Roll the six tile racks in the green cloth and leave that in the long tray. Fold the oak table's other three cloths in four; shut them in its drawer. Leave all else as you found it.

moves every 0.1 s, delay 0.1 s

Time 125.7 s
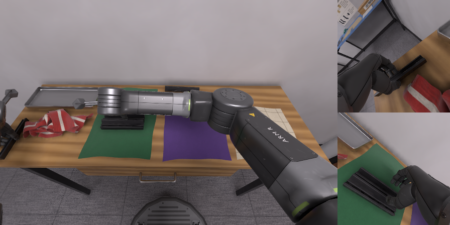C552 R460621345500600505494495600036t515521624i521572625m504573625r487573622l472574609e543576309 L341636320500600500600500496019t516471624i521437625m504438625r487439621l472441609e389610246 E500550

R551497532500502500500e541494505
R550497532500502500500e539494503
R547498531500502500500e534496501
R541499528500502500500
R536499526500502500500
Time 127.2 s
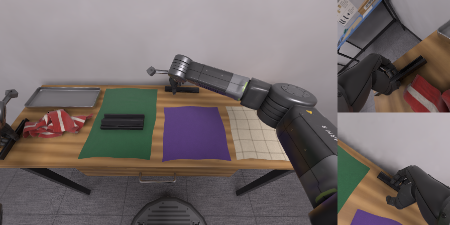C552 R507624381500600504501496600036t515521624i521572625m504573625r487573622l472574609e573573309 L341636320500600500600500496019t515472624i521437625m504438625r487439621l472441609e388610246 E500550

R519508517500501500500
R517509516
R513508513500501500500
R509505509
R505502505
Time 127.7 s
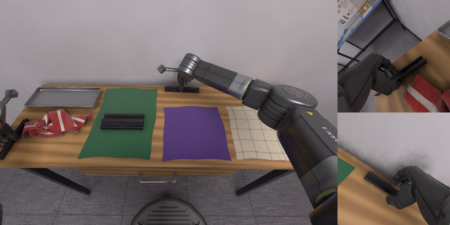C553 R516629390500600504503496600036t515521624i521572625m504573625r487573622l472574609e573574309 L341636320500600500600500496019t515472624i521437625m504438625r487439621l472441609e388609246 E500550

hold
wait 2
R501499499
R501501500
R501503501
R501504502
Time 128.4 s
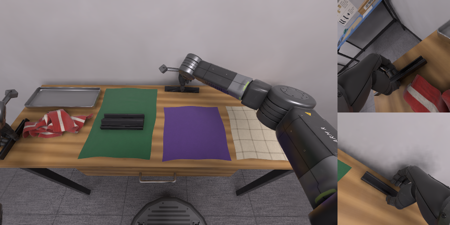C553 R516630391500600504503496600036t515521624i521572625m504573625r487573622l472574609e572575309 L341636320500600500600500496019t515472624i521437625m504438625r487439621l472441609e388610246 E500550

R501504502
R501499499
R501498499m499501500
hold
hold
